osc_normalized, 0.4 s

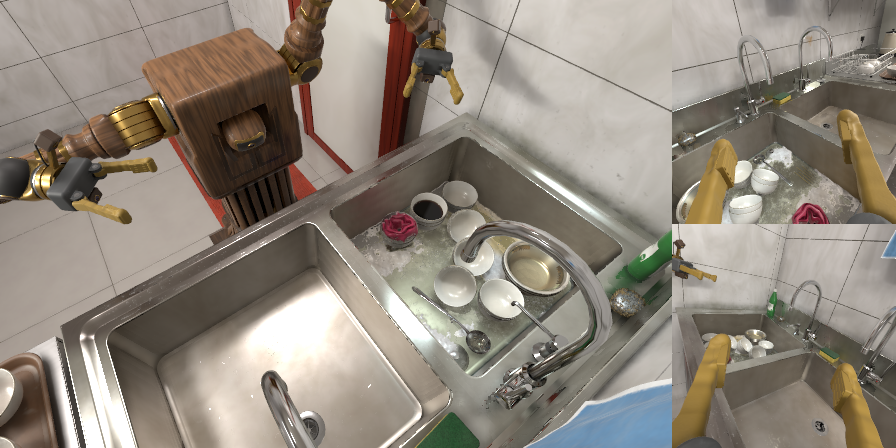R 388 -299 502, 62 78 -7, 78 -63 -2, 100. L 458 331 471, 75 -64 -14, -63 -77 13, 100. Camera 922 -236 946, -50 31 -81, 57 82 -3

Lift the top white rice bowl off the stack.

[0.000, 0.000, 0.000, 0.000, 0.000, 0.000, -1.00, 0.362, 0.005, -0.426, 0.105, 0.144, 0.150, -1.00]
